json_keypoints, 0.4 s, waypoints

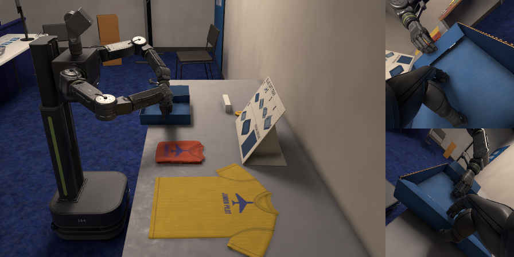R 506 -150 52, 0 7 -100, -1 100 7, 36, tips 13 16 104, 17 64 106, 4 65 106, -11 63 102, -24 65 92. L 494 55 13, 1 -3 -100, -18 98 -3, 81, tips 14 8 103, 18 -89 104, 3 -90 105, -10 -90 102, -23 -88 86. Base. Camera 628 -1746 808, 2 89 -46, 100 -2 1
{"right": {"points": [505.4, -158.5, 171.7, 506.2, -177.9, 50.1, 505.7, -122.4, 53.9], "thumb": [12.7, 16.0, 104.4], "index": [17.3, 63.8, 106.0], "middle": [3.9, 64.7, 105.7], "ring": [-10.8, 62.8, 102.4], "little": [-23.5, 65.1, 91.7]}, "left": {"points": [492.3, 57.8, 133.0, 484.6, 104.2, 11.7, 502.8, 5.3, 14.4], "thumb": [13.6, 8.2, 102.5], "index": [17.6, -89.1, 103.9], "middle": [3.4, -89.9, 105.2], "ring": [-10.5, -90.3, 102.2], "little": [-23.2, -87.5, 85.9]}, "base": [0.0, 0.0, 0.000]}

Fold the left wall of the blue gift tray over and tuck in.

{"right": {"points": [506.9, -162.6, 168.0, 507.2, -176.5, 47.1, 507.2, -135.2, 49.4], "thumb": [12.8, 15.9, 104.4], "index": [17.3, 61.5, 104.9], "middle": [3.9, 53.1, 102.9], "ring": [-10.8, 62.7, 102.4], "little": [-23.4, 65.3, 91.7]}, "left": {"points": [493.8, 56.3, 120.3, 485.1, 100.9, 0.3, 501.6, 12.0, 0.2], "thumb": [14.7, 6.7, 102.8], "index": [17.6, -89.1, 103.8], "middle": [2.5, -79.8, 107.2], "ring": [-10.4, -89.7, 102.1], "little": [-23.1, -87.7, 85.9]}, "base": [-0.1, -0.1, 0.000]}
